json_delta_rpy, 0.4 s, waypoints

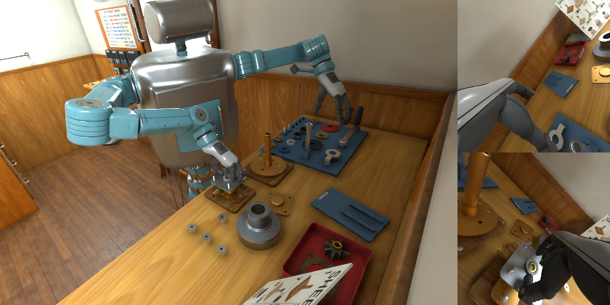R 401 -7 912, 0 -1 -100, 92 39 0, 29, tips 16 16 107, 16 77 107, 6 43 74. L 444 357 1052, 0 0 -100, -100 0 0, 96, tips 15 12 123, 24 -106 124, 6 -106 125. Base. Camera 959 -231 1397, -78 33 -54, 44 89 -9

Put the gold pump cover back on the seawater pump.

{"right": {"position": {"x": 6.9, "y": 7.2, "z": 41.7}, "rotation": {"roll": 0.0, "pitch": -0.3, "yaw": -0.1}, "thumb": {"thumb_x": -0.3, "thumb_y": -0.9, "thumb_z": -0.4}, "index": {"index_x": 0.7, "index_y": -0.4, "index_z": -0.2}, "middle": {"middle_x": 0.0, "middle_y": 0.0, "middle_z": 1.0}}, "left": {"position": {"x": -0.1, "y": 0.0, "z": 0.1}, "rotation": {"roll": 0.3, "pitch": 0.0, "yaw": 0.8}, "thumb": {"thumb_x": 0.1, "thumb_y": 0.0, "thumb_z": 0.2}, "index": {"index_x": 0.1, "index_y": 0.5, "index_z": 0.1}, "middle": {"middle_x": 0.0, "middle_y": -0.2, "middle_z": 0.0}}, "base": {"forward": 0.1, "left": -0.2, "turn_left": 0.0}}
